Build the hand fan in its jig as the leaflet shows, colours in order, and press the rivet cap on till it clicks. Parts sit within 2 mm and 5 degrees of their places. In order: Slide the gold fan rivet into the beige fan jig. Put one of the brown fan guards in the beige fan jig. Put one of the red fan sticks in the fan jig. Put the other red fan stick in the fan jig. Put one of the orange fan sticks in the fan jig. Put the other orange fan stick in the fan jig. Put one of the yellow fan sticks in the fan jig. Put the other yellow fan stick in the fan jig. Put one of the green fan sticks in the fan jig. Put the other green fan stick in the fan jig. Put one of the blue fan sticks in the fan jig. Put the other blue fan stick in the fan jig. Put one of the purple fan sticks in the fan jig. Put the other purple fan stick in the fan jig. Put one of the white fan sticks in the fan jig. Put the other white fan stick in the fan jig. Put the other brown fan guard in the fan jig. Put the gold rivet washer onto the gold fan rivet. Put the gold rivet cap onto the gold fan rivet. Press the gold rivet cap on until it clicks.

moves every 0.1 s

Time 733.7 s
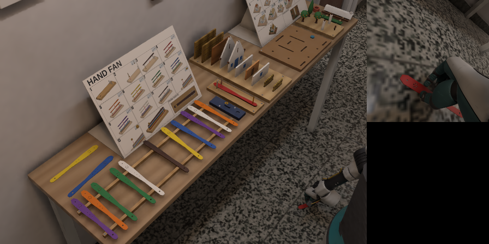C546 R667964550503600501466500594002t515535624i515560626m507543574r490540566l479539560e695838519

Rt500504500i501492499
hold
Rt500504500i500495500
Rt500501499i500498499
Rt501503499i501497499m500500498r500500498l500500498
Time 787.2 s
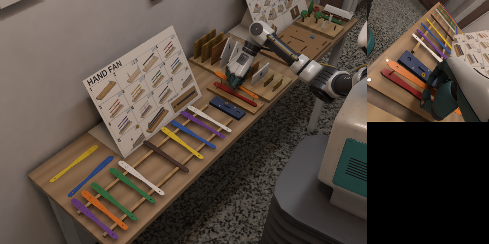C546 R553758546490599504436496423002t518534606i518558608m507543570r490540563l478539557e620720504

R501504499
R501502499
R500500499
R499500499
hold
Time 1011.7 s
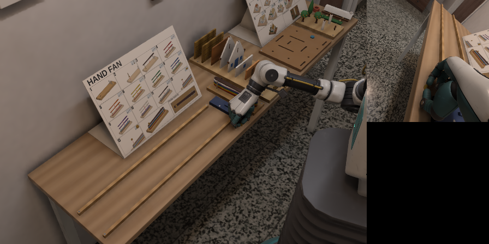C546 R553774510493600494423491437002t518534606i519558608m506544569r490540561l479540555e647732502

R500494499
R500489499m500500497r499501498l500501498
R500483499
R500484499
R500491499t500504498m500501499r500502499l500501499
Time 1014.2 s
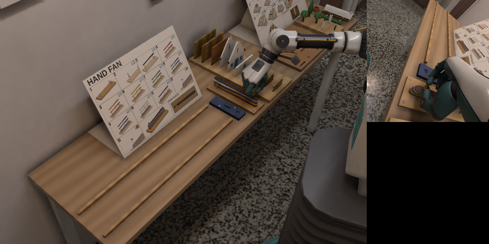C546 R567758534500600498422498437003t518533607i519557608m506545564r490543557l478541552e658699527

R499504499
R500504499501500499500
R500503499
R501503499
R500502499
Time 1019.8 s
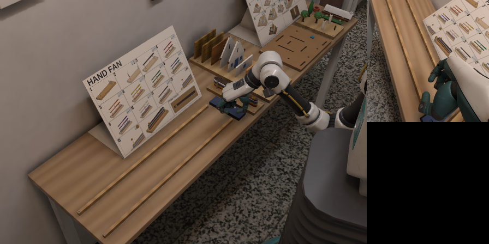C546 R543748500500600500400500497012t517528607i517566608m507543574r490541566l479539559e625745474

B486488507
B483486509
B479483510
B476481511
B474479513
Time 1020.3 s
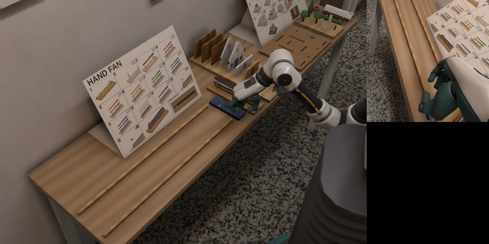C546 R554748501500600500400500493012t517528607i517566608m507543574r490541566l479539559e635745479

B471476515
B469474516
B466473517
B464471518
B462469519
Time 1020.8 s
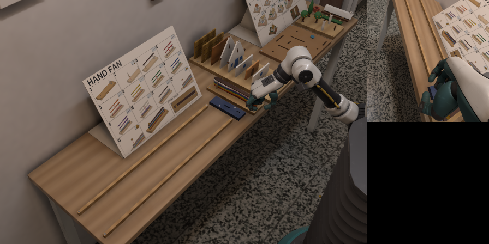C546 R570748504500600500401500487012t517528607i517566608m507543574r490541566l479539559e652745486

B461467519
B460467520
B460466520
B458465521
B457465521
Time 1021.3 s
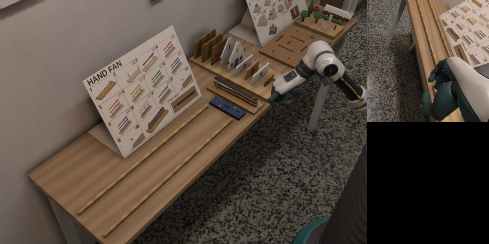C546 R589748510500600500402500479012t517528607i517566608m507543574r490541566l479539559e672745498

B458466521
B458465521
B458465521
B459466521
B461468520
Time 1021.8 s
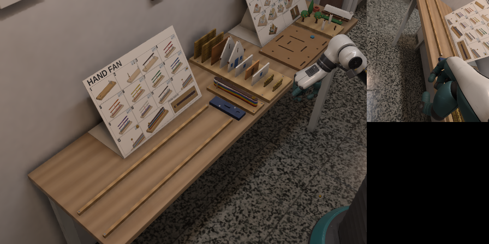C546 R609748517500600500404500472012t517528607i517566608m507543574r490541566l479539559e692745511

B462468519
B464470518
B466472517
B468474517
B469475516
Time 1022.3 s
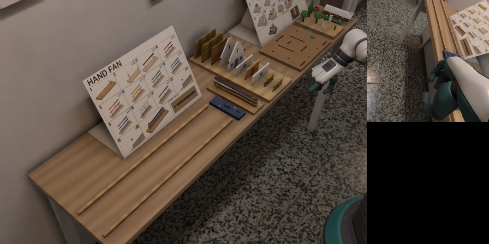C546 R625748523500600500406500465012t517528607i517566608m507543574r490541566l479539559e709745523

B472477514
B475480512
B478482510
B481485509
B485488508
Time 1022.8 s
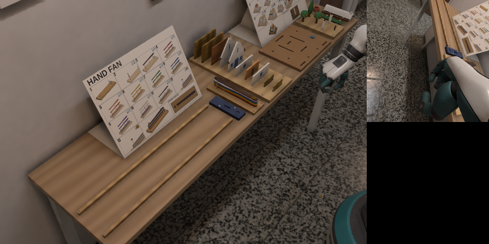C546 R635748528500600500408500462012t517528607i517566608m507543574r490541566l479539559e719745532

B489491506
B492493504
R499499499 B495496502
hold
hold
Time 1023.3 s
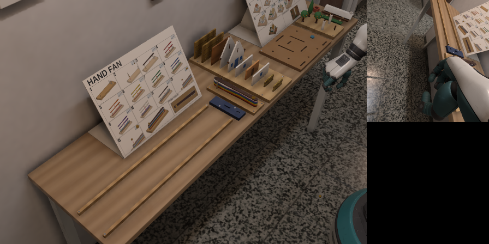C546 R637748530500600500408500461012t517528607i517566608m507543574r490541566l479539559e722745535

hold
R497501496499498501500
R494505492497496502500
R489509487494494503500
R485512482492493505500
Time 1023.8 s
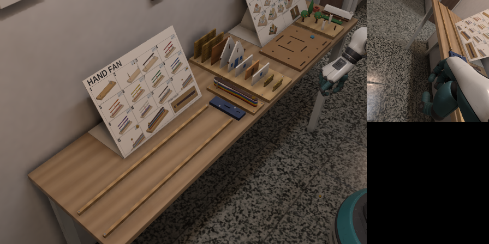C546 R633751526497600494411495455012t517528607i517566608m507543574r490541566l479539559e722745535

R482514479490492506500
R481515477488492507500
R481515478486493507500
R481516477485495508500
R482515479484497508500
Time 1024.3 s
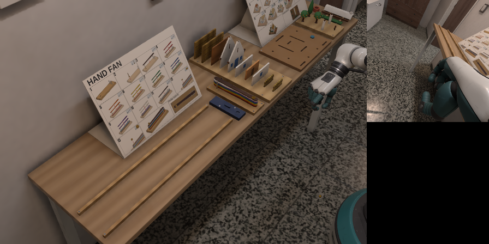C546 R623759513487595471419473448012t517528607i517566608m507543574r490541566l479539559e723745536

R483514481484499508500
R483514485484501508500
R484514488484503508500
R484513492485506507500
R485514496485509506500
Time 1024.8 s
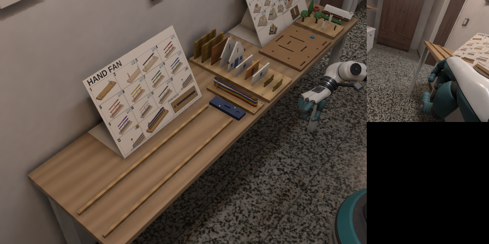C546 R613767506473580447422450463012t517528607i517566608m507543574r490541566l479539559e723745536

R485515500486511505500
R486517505487512504500
R487516508488513503500
R489517511489514502500
R491519514491515501500
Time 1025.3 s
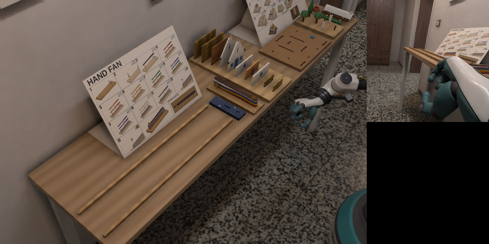C546 R605776510456565439420441495012t517528607i517566608m507543574r490541566l479539559e724745537

R493521517492516500500
R495522518493516499500
R497522518494515498500
R498523519495515497500
R500524521496516496500
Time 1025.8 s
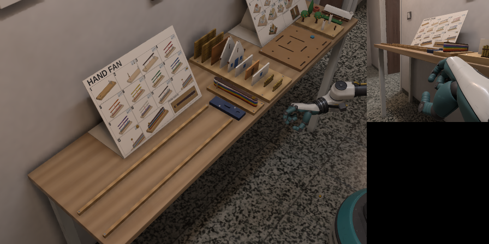C546 R602788521441560446420444524012t517528607i517566608m507543574r490541566l479539559e724745538

R503526522497516495500
R505528523497516494500
R507530524497517493500
R510531525498517493500e500500502
R514533525499517492500e501500500
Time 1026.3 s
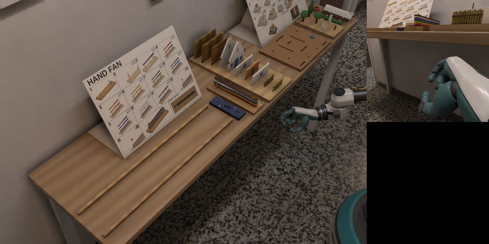C546 R606804534435565461426455550012t517528607i517566608m507543574r490541566l479539559e725745538

R516535526499517491500
R518533523499516491500
R519530521500514491500
R520529519500513490500
R522528519500513490500
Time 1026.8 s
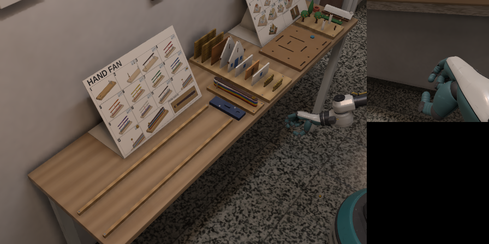C546 R615822547438575477435468569012t517528607i517566608m507543574r490541566l479539559e725745537

R525529519500513489500
R527528518501513489500
R529528517501513488500
R531528515500513487500
R533527515500513487500
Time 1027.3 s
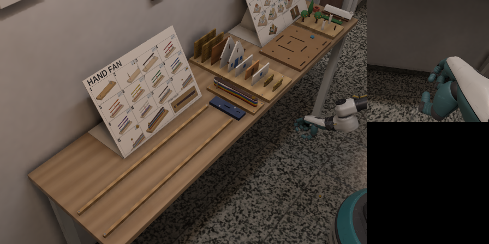C546 R631838556452587490448481583012t517528607i517566608m507543574r490541566l479539559e725745538

R536526514501512487500
R538525513501512486500
R539524511500512486500
R541523510500512485500
R542521508500511485500
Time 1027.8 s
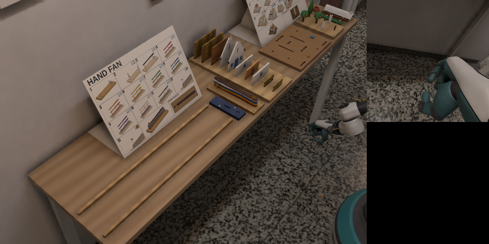C546 R652852563474597499464491593012t517528607i517566608m507543574r490541566l479539559e725745538

R540518506500510486500
R537515505500509487500
R535512503500508488500
R534511502499508488500
R526507501499506491500
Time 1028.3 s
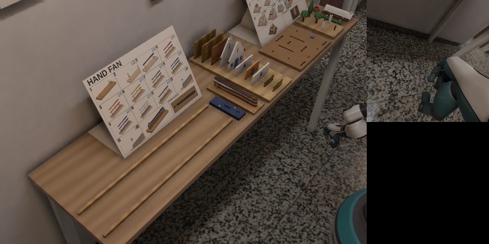C546 R671860565495600500476498597012t517528607i517566608m507543574r490541566l479539559e726745538

R515503501500504494500
R508501500
hold
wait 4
R499498500
R499498501
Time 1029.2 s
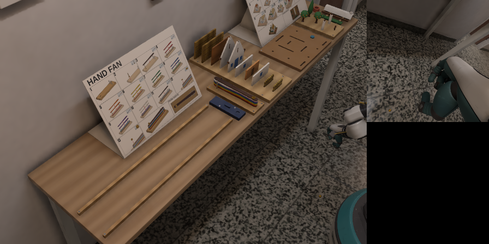C546 R675861565500600500480500598012t517528607i517566608m507543574r490541566l479539559e725745538

R500498501
hold
hold
R500499499
R501502499e500504501
R501507499e501509501
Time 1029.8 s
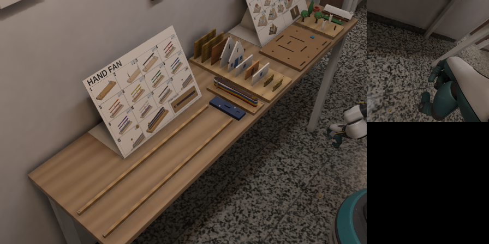C546 R675861566500600500480500598012t517528607i517566608m507543574r490541566l479539559e725745538

R502512500e502514502
R500515500e502518502
R500518500e503521502
R501522499500500499500e500523501
R501525500e495523500
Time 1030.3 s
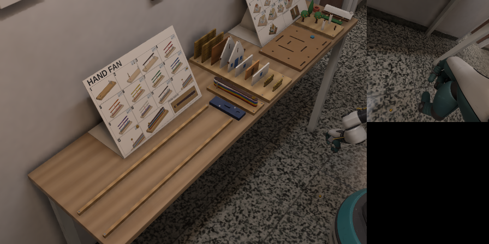C546 R676871566501600500480500598012t517528607i517566608m507543574r490541566l479539559e725755539

R500525500e494523500
R500523499e498523501
R501521499e503524501
R501520499e505524502
R502520500e505524502
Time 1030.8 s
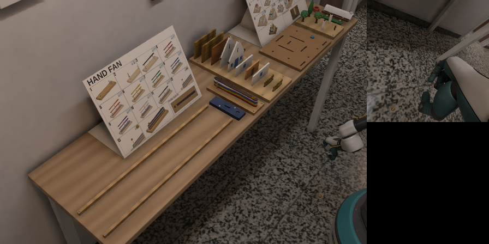C546 R676884566501600500480500598012t517528607i517566608m507543574r490541566l479539559e725768539

R500518500e505523502
R500520500e503523502
R500520500e504524502
R501521499500500500500e504525502
R501521499e503524502
